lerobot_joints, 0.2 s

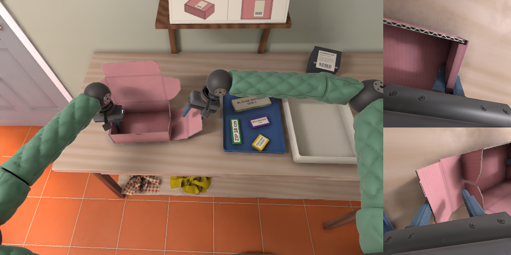R joints 91 38 -85 109 93 -68 88, 756 2 67, 13 43 -89, 26 85 45, 62. L joints 106 48 -109 93 100 -82 26, 844 311 19, 0 1 -100, 29 96 0, 9. Torso joints 451. Base. Camera 245 154 856, 50 -14 -86, -33 -94 -3
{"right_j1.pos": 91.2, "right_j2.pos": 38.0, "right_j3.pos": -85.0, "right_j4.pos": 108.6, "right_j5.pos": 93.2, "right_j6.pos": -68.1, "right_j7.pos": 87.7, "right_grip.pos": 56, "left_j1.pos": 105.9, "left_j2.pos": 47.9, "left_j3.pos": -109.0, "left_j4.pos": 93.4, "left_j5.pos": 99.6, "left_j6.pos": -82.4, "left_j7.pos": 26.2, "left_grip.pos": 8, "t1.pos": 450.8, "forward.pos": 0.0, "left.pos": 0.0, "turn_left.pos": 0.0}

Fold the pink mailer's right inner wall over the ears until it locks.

{"right_j1.pos": 89.4, "right_j2.pos": 38.4, "right_j3.pos": -83.6, "right_j4.pos": 109.1, "right_j5.pos": 92.1, "right_j6.pos": -63.8, "right_j7.pos": 87.7, "right_grip.pos": 56, "left_j1.pos": 105.8, "left_j2.pos": 48.0, "left_j3.pos": -108.9, "left_j4.pos": 93.3, "left_j5.pos": 99.9, "left_j6.pos": -82.4, "left_j7.pos": 26.2, "left_grip.pos": 5, "t1.pos": 450.8, "forward.pos": -0.1, "left.pos": -0.1, "turn_left.pos": 0.0}
